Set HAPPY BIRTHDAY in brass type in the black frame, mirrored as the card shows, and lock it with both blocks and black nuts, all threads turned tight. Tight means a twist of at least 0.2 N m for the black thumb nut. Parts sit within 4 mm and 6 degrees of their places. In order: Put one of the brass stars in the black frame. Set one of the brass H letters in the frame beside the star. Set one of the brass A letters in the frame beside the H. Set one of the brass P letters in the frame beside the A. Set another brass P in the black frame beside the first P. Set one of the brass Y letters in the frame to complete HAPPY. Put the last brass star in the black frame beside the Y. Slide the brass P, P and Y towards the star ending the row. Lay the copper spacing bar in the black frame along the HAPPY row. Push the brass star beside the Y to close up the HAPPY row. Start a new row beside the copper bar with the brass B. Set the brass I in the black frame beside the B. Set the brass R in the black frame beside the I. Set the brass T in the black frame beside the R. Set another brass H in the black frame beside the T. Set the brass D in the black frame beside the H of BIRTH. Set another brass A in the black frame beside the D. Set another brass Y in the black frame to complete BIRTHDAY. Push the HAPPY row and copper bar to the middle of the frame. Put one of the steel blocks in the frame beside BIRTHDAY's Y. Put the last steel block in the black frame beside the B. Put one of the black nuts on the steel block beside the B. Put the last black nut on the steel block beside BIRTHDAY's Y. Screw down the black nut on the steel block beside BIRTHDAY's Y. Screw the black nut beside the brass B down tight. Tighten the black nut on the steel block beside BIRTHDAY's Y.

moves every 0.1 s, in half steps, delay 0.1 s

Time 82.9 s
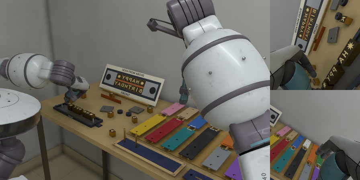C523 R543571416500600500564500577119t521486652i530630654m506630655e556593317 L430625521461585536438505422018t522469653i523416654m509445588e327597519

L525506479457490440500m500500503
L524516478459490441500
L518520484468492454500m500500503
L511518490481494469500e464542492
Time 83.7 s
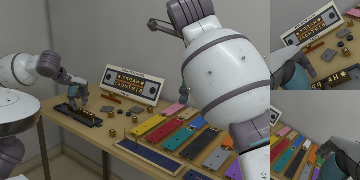C523 R543571417500600500564500577119t521486652i530630654m506630655e556592316 L438629515502600504446504416018t522469653i523416654m509445593e313609517

hold
hold
L500514500498500499500
L500526500
L498526499
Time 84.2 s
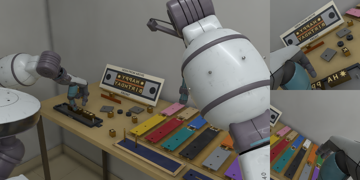C523 R543571416500600500564500577119t521486652i530630654m506630655e556592316 L438631515503600503446504416018t522469653i523416654m509445593e313611517

L498516499
L500506500
hold
hold
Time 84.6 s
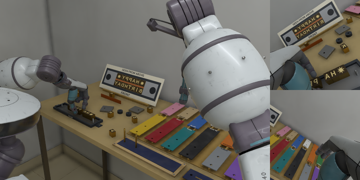C523 R543571417500600500564500577119t521486652i530630654m506630655e556592316 L438634515503600503446504416018t522469653i523416654m509445593e312612516

Lt500498500i500502500
Lt500494500i501505500
Lt500491500i501508500
Lt500499500i500501500
Lt500496499i500504499m500500498
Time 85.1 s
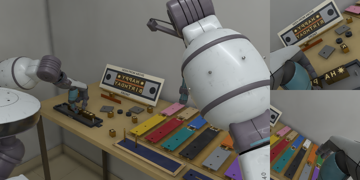C523 R543571417500600500564500577119t521486652i530630654m506630655e556592316 L438634515503600503446504416010t522464653i523420655m509445593e312612516

L500502500t501492498i501508498m500501496
L499502502t501489497i502510497
L496500503m500500496
L494500504i501509498m500500496
L493500506m500500496
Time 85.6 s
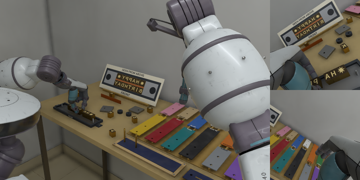C523 R543571417500600500564500577119t521486652i530630654m506630655e556592316 L437634515503600503446504416007t522461652i524422654m509446588e311612516

L495500506m500500496
hold
Lm500500496
hold
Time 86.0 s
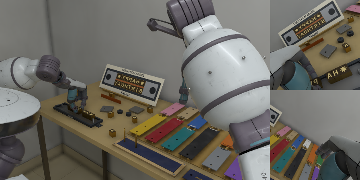C523 R543571417500600500564500577119t521486652i530630654m506630655e556592316 L436634516503600503445504416007t522462652i524423654m509446583e310612516

Lm500499497
Lt500495499i500504499m500500499
L500500500502500501500t499500500i500501500m500500502
Lt500501500i500499500
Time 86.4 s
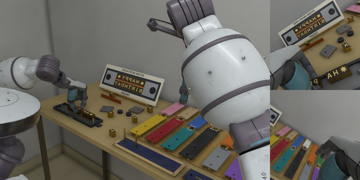C523 R543571417500600500564500577119t521486652i530630654m506630655e556592316 L436634516503600503446504416008t522462653i523422654m509445580e311612516

L500500500501500503500
L500500500501500503500t500501500i500499500
Li500499500
L500492500t500503500i499497500
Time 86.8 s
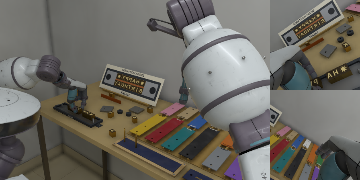C523 R543571417500600500564500577119t521486652i530630654m506630655e556592316 L436634516501600504445504416011t522464653i523421655m509445582e311612516

L500480500
L500470500m500500503
L501464498t500501500i500498500
L507460510503500499500t500501500e513482501
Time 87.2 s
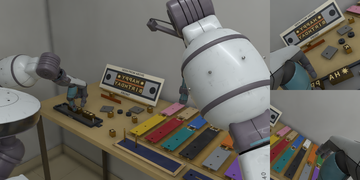C523 R543571417500600500564500577119t521486652i530630654m506630655e556592316 L436630516501600504445504416015t522467653i523418655m509445584e313610517

L517458530510498498500m500500503e515480505
L531466552516496494500i500499500
L545480574523496493500m500500503
L552492588526494492500m499500503
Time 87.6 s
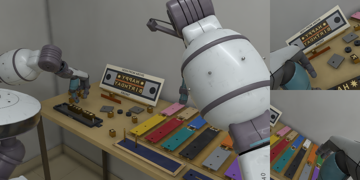C523 R543571416500600500564500577119t521486652i530630654m506630655e556593317 L442622524504599512447513416016t521467653i523416655m509446587e318608518

L554500592528494491500e531504514
Re500498500 L553512586529494489500m500500503e527510513
L548524577527494490500t500501500m500500503e525520512
L538532564523494493500e522518510
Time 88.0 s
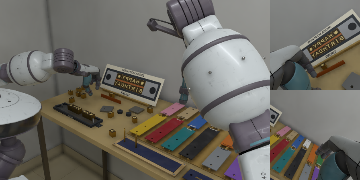C523 R543571417500600500564500577119t521486652i530630654m506630655e556592317 L454622544509595531452532418016t521467653i523416655m509446591e325610521

L528528548518496495500m500500502
L518520528511498496500
hold
hold
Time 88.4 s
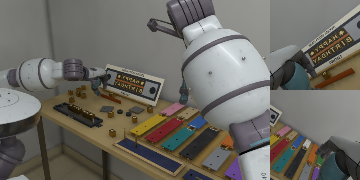C523 R543571417500600500564500577119t521486652i530630654m506630655e556593317 L459627553511591540456541420017t521468653i523416655m509446593e327612522

hold
hold
L514504504t500498500i500503500
L526506506t500495500i500506500
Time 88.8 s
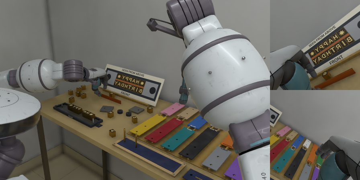C523 R543571417500600500564500577119t521486652i530630654m506630655e556593317 L459627553511591541456541420017t521468653i523416655m509446593e328612523

L531508505t500491500i500504500
L530506503501500498500t500497500i500504500
L529504505t500498500i501504500
L527506504t500498500i501504500
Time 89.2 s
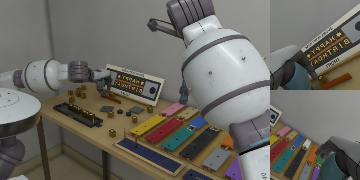C523 R543571417500600500564500577119t521486652i530630654m506630655e556593317 L466628554512591541456542420008t521462653i523421655m509446593e334613524

L519514502i500503500
L506522501t500501500i500501500
L500524500t500497499i500505499m500500498
L497524501t500499500i500501500m500499500e492502498
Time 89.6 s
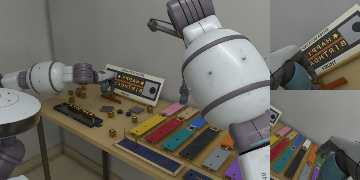C523 R543571417500600500564500577119t521486652i530630654m506630655e556593317 L469632554512590541456542420005t522461653i524425655m509446593e336615525

L500520500t500498500i500502500m500500499e494502499
L500514500t500495499i501506498m500500497
Lt500500501i500498501m500500501
Lm500500502
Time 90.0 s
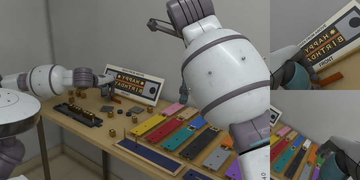C523 R543571417500600500564500577119t521486652i530630654m506630655e556593317 L469636554512590541456542420000t522457652i525430654m509446591e336615525

Li499495501
hold
Lt499500500i500502500
Lt500496500i501505500
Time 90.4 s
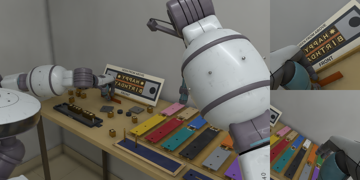C523 R543571417500600500564500577119t521486652i530630654m506630655e556593317 L469635554512590541456542420002t522458653i524425655m509446593e336615525

Lt500495500i501505500
Lt500495500i501506500
Lt500496500i501505500
Lt500499499i500502499
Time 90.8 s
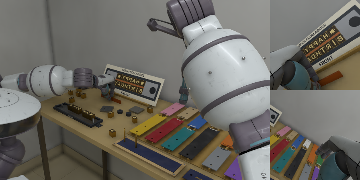C523 R543571417500600500564500577119t521486652i530630654m506630655e556593317 L469636554512590541456542420000t521453653i525431656m509446593e336615525

Lt500495498i500505498m500500498
Lt501490496i501509496m500501496
Lt501488496i502511496
L500488500m500500496
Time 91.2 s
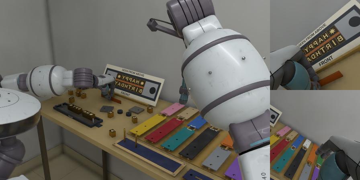C523 R543571417500600500564500577119t521486652i530630654m506630655e556593317 L469636554512590541456542420000t521452653i525432655m509446590e336615525

L500470500t501490497m500500496
L501454498m500500496
L499444497m500500496e505472498
L489448482496500503500
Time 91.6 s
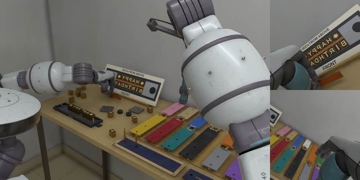C523 R543571417500600500564500577119t521486652i530630654m506630655e556593317 L469627554512590541456542420000t521452653i525433655m509446585e337612525

L475454460493500506500m500500496
L461470438489500508500
L450484422486500511500m500499497e482478492
L444496412482500514500e477478492
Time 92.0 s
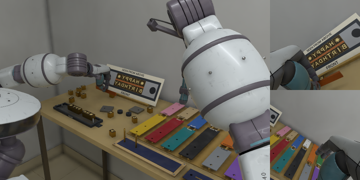C523 R543571417500600500564500577119t521486652i530630654m506630655e556593317 L462621544508593536454535418000t521452653i525432655m509446581e335608524

L443498409482500514500e481482489
L445502410482500514500m500499499e482484492
L444508412482500514500e486486491
L448516416482500514500e489494495
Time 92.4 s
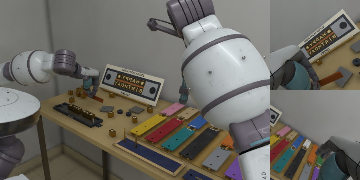C523 R543571416500600500564500577119t521486652i530630654m506630655e556592317 L447621522498597524451520415000t521452653i525433655m509444579e328604521

L453526425483500512500e489498495
L463526441487500509500e489496495
L472520456489500508500
L485512475
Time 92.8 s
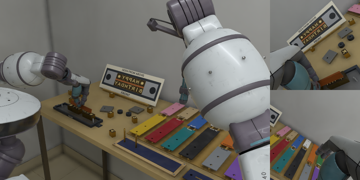C523 R543571417500600500564500577119t521486652i530630654m506630655e556592317 L439626509491598515450509414000t521452653i525432655m509444579e326604521

L495506491
hold
hold
L497502496511498490500
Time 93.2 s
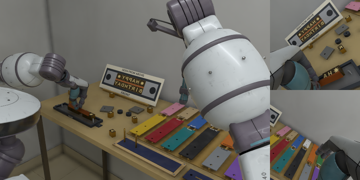C523 R543571417500600500564500577119t521486652i530630654m506630655e556592316 L438627508490598514450508414000t521452653i525432655m509444579e326604521

L494506495525496481500
L492510494531496477500
L495508496525498481500
L498508499514500489500
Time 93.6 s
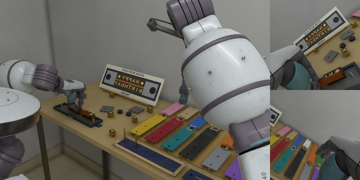C523 R543571417500600500564500577119t521486652i530630654m506630655e556592316 L437628508505595532455531416000t521452653i525432655m509444579e321607519

L502504501
hold
L500500500
hold
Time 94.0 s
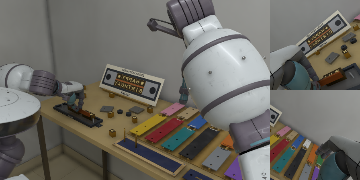C523 R543571417500600500564500577119t521486652i530630654m506630655e556592316 L437629508506594534455533417000t521452653i525433655m509444579e320608519

hold
L499506502494498504500t502490497
L500512504489498506500
L502516505491500505500
L501518503494500504500e499498502
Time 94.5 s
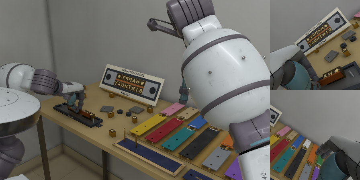C523 R543571417500600500564500577119t521486652i530630654m506630655e556592316 L437631508504596529455528415000t522452653i525433655m509444579e321609520

L501514503499500502500
L501510503
L501506503504500497500
L501504503504500495500
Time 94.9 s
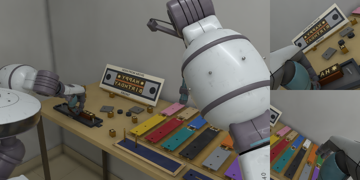C523 R543571417500600500564500577119t521486652i530630654m506630655e556593317 L438634509503596529455527415000t522452653i525433655m509444579e320609520

L502502501504500495500
L502502501504500495500
L502502501504500497500
L502502501503500499500
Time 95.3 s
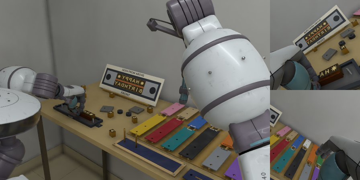C523 R543571417500600500564500577119t521486652i530630654m506630655e556593317 L438634509506595532456531416000t522453653i525433654m509444579e319610519

hold
hold
L500500500
hold
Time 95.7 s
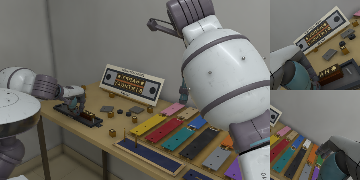C523 R543571416500600500564500577119t521486652i530630654m506630655e556593317 L438634509506594533456532416000t522453653i525433654m509444579e320610519

hold
hold
L501500503t502490497i501507497
L501502503502500501500t501496499i501503499
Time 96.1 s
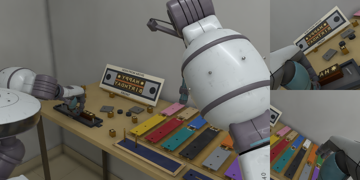C523 R543571417500600500564500577119t521486652i530630654m506630655e556593317 L438634509506594533456532416000t522453653i525433654m509444579e320610519

L501502503501498503500t500500499i500499500
L502502501501498503500t500501500
L502500501i500499500
L501496503t501500500i500499500
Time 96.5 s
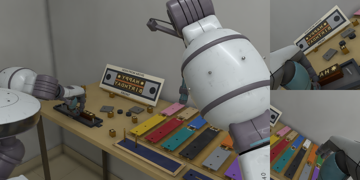C523 R543571417500600500564500577119t521486652i530630654m506630655e556593317 L438635509505594533456532416000t521455653i525432654m509444579e321610520

L499486502499500497500t500501500i499497500
L500474500499502497500t500504499i499494500m500500502
L500462500499502497500t500505499i499494500m500502505
L500458500t500503500m500504507
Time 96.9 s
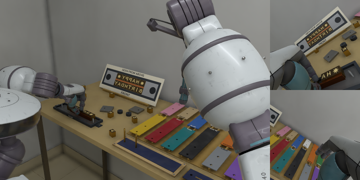C523 R543571417500600500564500577119t521486652i530630654m506630655e556593317 L438631510506594533456532416001t521458653i524428654m509444580e320608519

L500472500m500500506
L500490500i500499501m500500505
Lm500501504
Lm500501504
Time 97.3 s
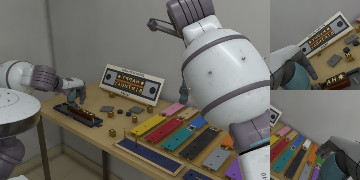C523 R543571417500600500564500577119t521486652i530630654m506630655e556593317 L438626509506594533456532416004t521460653i524424655m509446588e321607519

L497498501498500499500t500502500i499498499
L479488512491506500500t500505500i499495499m500499502
Re500500500 L457478526481514498500t500508500i499491500m500499502e414512462
L432470541469520496500t500510500i499490500
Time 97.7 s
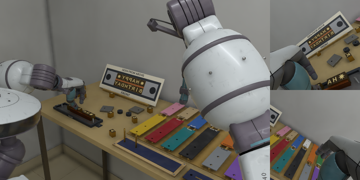C523 R543571417500600500564500577119t521486652i530630654m506630655e556593317 L436624511507596528453528416009t521463653i523421654m509447592e312609516

L416470552460524497500t500507500m500499501e376542435
L413494554460526497500
L421524551463522498500
L452540533477512498500
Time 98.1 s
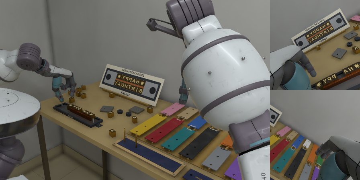C523 R543571417500600500564500577119t521486652i530630654m506630655e556593317 L421621520510599503441509420021t521471653i523413654m509446593e293615506

L484542510
L498528499
L501510498500500500500
hold
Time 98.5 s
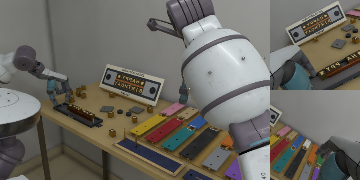C523 R543571417500600500564500577119t521486652i530630654m506630655e556593317 L415629523510599493436501423022t521471653i523413654m509446593e285619500

hold
L499516502
L498530504501502503500
L496532503
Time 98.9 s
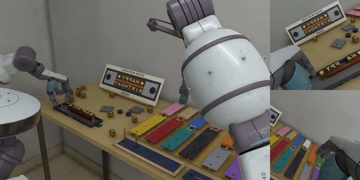C523 R543571417500600500564500577119t521486652i530630654m506630655e556593317 L415631523510599492436500423022t521471653i523413654m509446593e284619499

L500526500
L504514495
L508504493
L512500492
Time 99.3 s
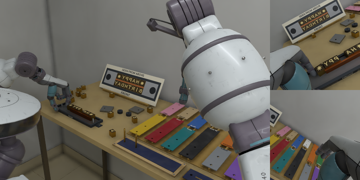C523 R543571417500600500564500577119t521486652i530630654m506630655e556593317 L415635523509599493436500424022t521471653i523413654m509446593e283620499

L515500492
L516500490
L514500489
L513500491
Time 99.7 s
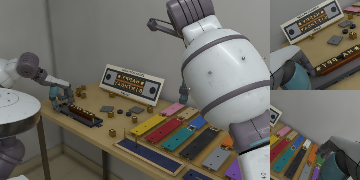C523 R543571417500600500564500577119t521486652i530630654m506630655e556593317 L418635521509599493436500423022t521471653i522412654m509446593e286620501

L515500492
L513500491i499500501
L511500492
hold
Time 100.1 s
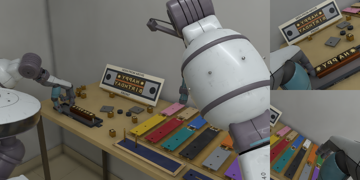C523 R543571417500600500564500577119t521486652i530630654m506630655e556593317 L420635519509599493436500423022t521471653i522412655m509446593e288619503

Li500501500
hold
hold
L496496503t500497500i500503499
L494492504i501506499m500500499
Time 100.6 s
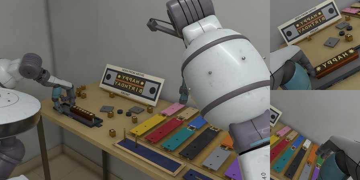C523 R543571417500600500564500577119t521486652i530630654m506630655e556593317 L421635519509599493436500424021t521471653i522413655m509446593e288619503

L495484502t501494499i502509498m500500497
L497474501t501491498i502512498m500501496
L500464500t500501500i499498500m500500501
L505460504500502500500t499504501i498493501
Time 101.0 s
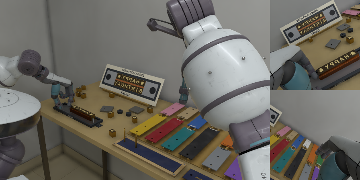C523 R543571417500600500564500577119t521486652i530630654m506630655e556593317 L420631519509599493436500423008t522464652i524424653m509446590e289619503

L520458518502516501500e527486522
L540462538504534502500e539482529
L560474557504552502500
L574488570504564502500
